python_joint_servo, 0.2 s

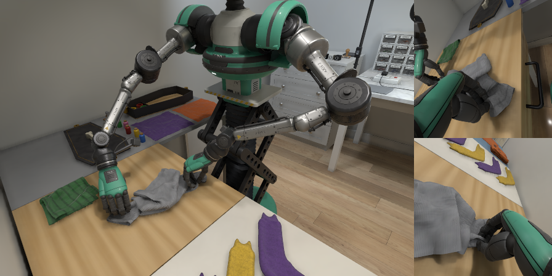R joints 78 -3 -134 27 -9 39 100, 592 28 776, 1 4 -100, 30 95 4, 2, tips 16 41 123, 21 58 125, 4 58 125, -13 54 121, -28 56 110. L joints 46 60 -85 118 40 -31 15, 350 101 775, 2 -3 -100, -57 82 -3, 0, tips 15 -43 122, 21 -57 125, 4 -55 124, -12 -52 122, -28 -55 109. Torso joints 304. Base. Camera 772 617 1330, -59 -63 -50, -71 70 -5
right.servo_j([1.368, -0.047, -2.336, 0.468, -0.150, 0.677, 1.741])
right.gripper.move(0.002)
right.move_thumb(0.016, 0.041, 0.123)
right.move_index(0.021, 0.058, 0.125)
right.move_middle(0.004, 0.058, 0.125)
right.move_ring(-0.013, 0.054, 0.121)
right.move_little(-0.028, 0.056, 0.110)
left.servo_j([0.795, 1.050, -1.485, 2.051, 0.691, -0.546, 0.270])
left.gripper.move(0.000)
left.move_thumb(0.015, -0.043, 0.122)
left.move_index(0.021, -0.057, 0.125)
left.move_middle(0.004, -0.055, 0.124)
left.move_ring(-0.012, -0.052, 0.122)
left.move_little(-0.028, -0.055, 0.109)
torso.move(0.304)
base.move(0.000, 0.000, 0.000)

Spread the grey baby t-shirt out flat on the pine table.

right.servo_j([1.407, 0.020, -2.256, 0.599, -0.265, 0.611, 1.804])
right.gripper.move(0.000)
right.move_thumb(0.017, 0.054, 0.118)
right.move_index(0.021, 0.051, 0.123)
right.move_middle(0.004, 0.054, 0.123)
right.move_ring(-0.013, 0.053, 0.121)
left.servo_j([0.806, 1.064, -1.480, 2.075, 0.701, -0.560, 0.271])
left.move_thumb(0.017, -0.053, 0.118)
left.move_index(0.020, -0.050, 0.123)
left.move_middle(0.004, -0.054, 0.123)
left.move_little(-0.028, -0.054, 0.109)
